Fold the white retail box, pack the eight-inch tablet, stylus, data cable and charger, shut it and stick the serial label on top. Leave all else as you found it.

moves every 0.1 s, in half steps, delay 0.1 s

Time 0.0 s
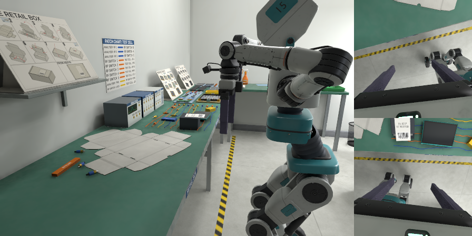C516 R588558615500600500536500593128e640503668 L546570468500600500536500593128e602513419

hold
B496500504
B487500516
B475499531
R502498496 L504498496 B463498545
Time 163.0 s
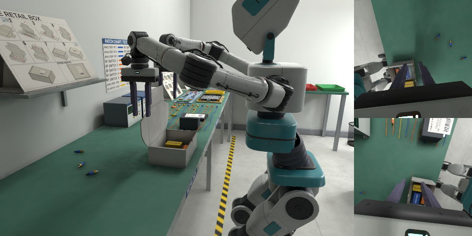C516 R489561556500600500597500475055e551505597 L468561479500600500403500526040e515516424

hold
R500500500
hold
R500504500 L500504500
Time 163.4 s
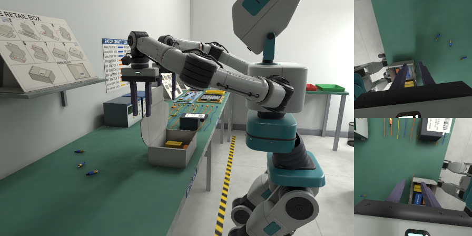C516 R488561556500600500597500474055e550505596 L468561479500600500403500526040e515516424

R500512500 L500512500
R500526502 L500526500
R500540502 L500540500
R500542500 L500542502
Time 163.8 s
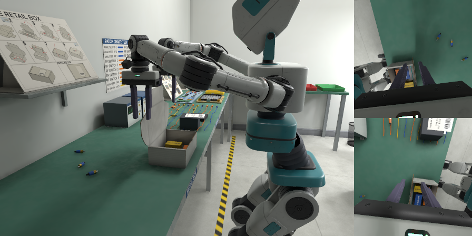C516 R489565556500600500597500474055e550506597 L468565479500600500403500526040e515517423

R500536500 L500536500
R500524500 L500522500
L500510500
hold
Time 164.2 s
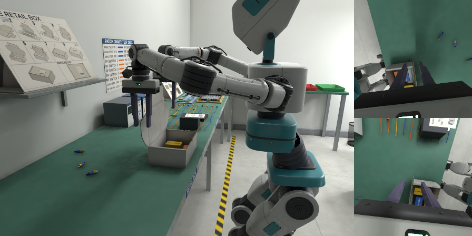C516 R488572556500600500597500475055e549510599 L468572479500600500403500526040e515520422

R500500500
hold
R500500500500500500460 L500500500500500500460
R500500500500500500460
R500500500500500500460
R500500500500500500460
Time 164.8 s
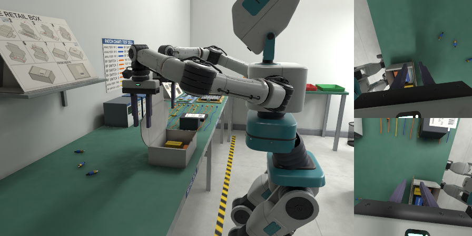C516 R488572556500600500597500475037e549510599 L468572479500600500403500526032e515520422

R500500500500500500474
hold
hold
hold
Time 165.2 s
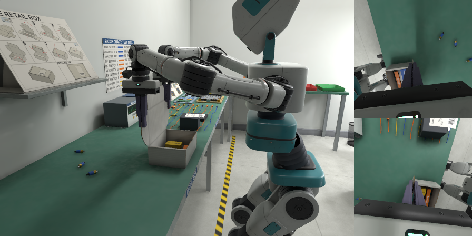C516 R488572556500600500597500475003e549510599 L468572479500600500403500526002e514520422

R504500498500512500500 L506500500500482500500
R510500495500530502500e510486505 L520500500502450500500
R517500491500544502500 L532500501502424502500
R519500487500552500500 L538500505502410500500e512492481
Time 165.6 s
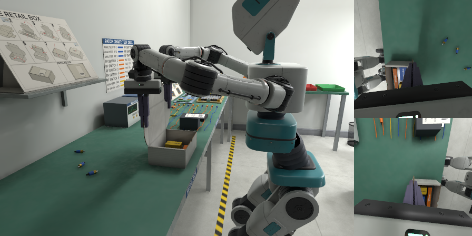C516 R490572555500600500592500461002e550509600 L471572478500600500400500502002e515520421

R519500485498556500500 L537500513502404500500e509486489
R517500483498556500500 L535500519502404500500e506484496
R516500481500554500500 L532500525502404498500e502488504
R514500479500556500500 L528498530500404498500
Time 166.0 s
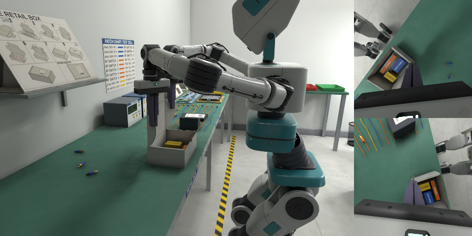C516 R495572552500600500565500424002e552505600 L480572482500600500428500431002e517517418

R512500477498556500500 L521500534500404500500
R510500477500554500500 L517500535502404500500
R508500477500554500500 L509500537502404500500
R506500476500556500500 L503500538500406500500
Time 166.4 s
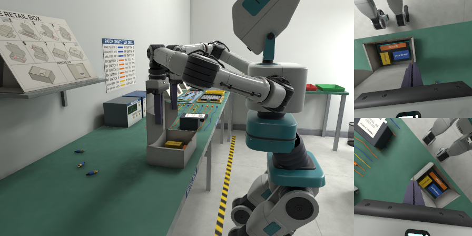C516 R497571547500600500528500404002e553502598 L483572490500600500491500400002e516515423

R504500476500556500500 L495500538500406500500e493480534
R500500476500556500500 L489500535502404500500e495478534
R498500476500556500500 L486500527500418500500
R496500478500556500500 L489500517500444500500
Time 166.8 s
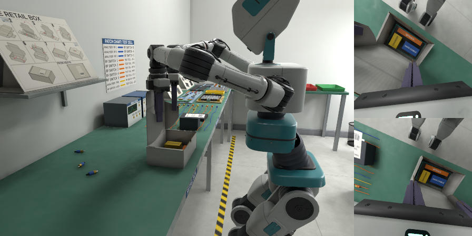C516 R497572543500600500491500400002e552500594 L482572497500600500549500413002e514512429

R496500480500552500500 L496500504500482500500
R493500483500546500500 L505500486500524500500
R489500481500550500500e498490474 L512500473500558500500
R484500477500568500500e495488461 L513500465500580500500
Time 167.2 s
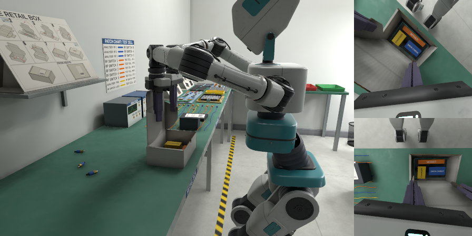C516 R496572538500600500455500410002e552499589 L482572498500600500550500413002e514511431

R476500474500584500500 L507500458500590500500
R472500476500590500500 L501500458500594500500
R473500482500576500500 L495500461500590500500
R483500491500548500500 L491500467500580500500
